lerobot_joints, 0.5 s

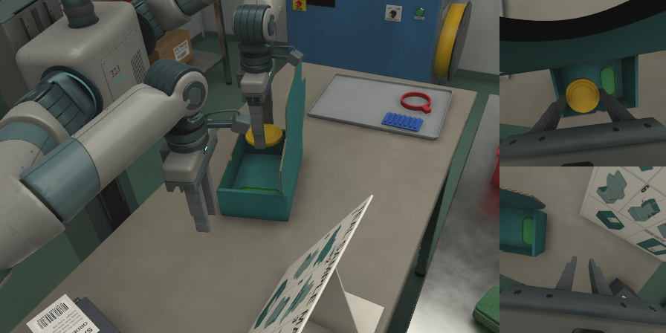R joints 116 70 -94 130 -70 100 -120, 419 -359 1021, 0 0 -100, 2 -100 0, 30. L joints 114 12 -100 114 110 -77 97, 455 -38 977, 0 -1 -100, -1 -100 1, 82. Torso joints 619. Base. Camera 671 -864 1580, -23 74 -64, 97 22 -10
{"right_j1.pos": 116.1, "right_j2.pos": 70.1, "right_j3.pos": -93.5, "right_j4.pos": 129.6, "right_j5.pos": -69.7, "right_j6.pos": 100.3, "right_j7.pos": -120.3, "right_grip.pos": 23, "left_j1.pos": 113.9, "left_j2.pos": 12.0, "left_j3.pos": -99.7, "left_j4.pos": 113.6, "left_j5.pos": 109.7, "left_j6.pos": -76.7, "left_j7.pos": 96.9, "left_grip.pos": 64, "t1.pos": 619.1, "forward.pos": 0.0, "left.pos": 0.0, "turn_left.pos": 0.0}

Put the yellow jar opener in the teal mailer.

{"right_j1.pos": 116.1, "right_j2.pos": 70.1, "right_j3.pos": -93.5, "right_j4.pos": 129.6, "right_j5.pos": -69.7, "right_j6.pos": 100.3, "right_j7.pos": -120.3, "right_grip.pos": 23, "left_j1.pos": 109.0, "left_j2.pos": 11.1, "left_j3.pos": -103.8, "left_j4.pos": 115.1, "left_j5.pos": 102.8, "left_j6.pos": -73.2, "left_j7.pos": 99.5, "left_grip.pos": 60, "t1.pos": 619.0, "forward.pos": 0.0, "left.pos": 0.0, "turn_left.pos": 0.0}
